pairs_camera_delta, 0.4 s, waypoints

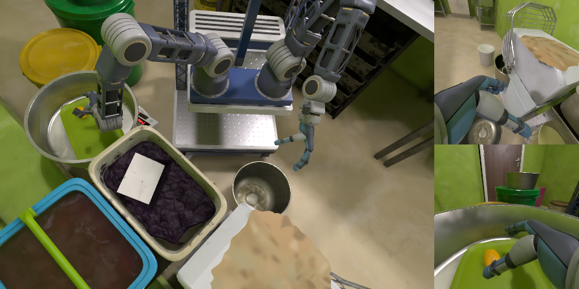R -520 -153 1054, -81 16 56, 7 -93 37, 79, tips 13 -6 105, 20 85 105, 5 85 105, -8 33 56. L 216 34 838, -77 58 28, -62 -78 -8, 81, tips 13 10 103, 18 -89 104, 3 -89 105, -11 -90 102. Camera 1520, 12 -41 -90

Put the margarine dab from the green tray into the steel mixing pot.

R: position x=-32 y=+16 z=+42 rotation rx=+0.3 ry=-0.6 rz=+0.7 grip=-10 thumb thumb_x=+0 thumb_y=+5 thumb_z=+0 index index_x=+0 index_y=-3 index_z=+0 middle middle_x=+0 middle_y=-5 middle_z=+0 ring ring_x=+0 ring_y=+1 ring_z=+0 | L: position x=+0 y=+0 z=+0 rotation rx=-0.1 ry=+0.0 rz=+0.0
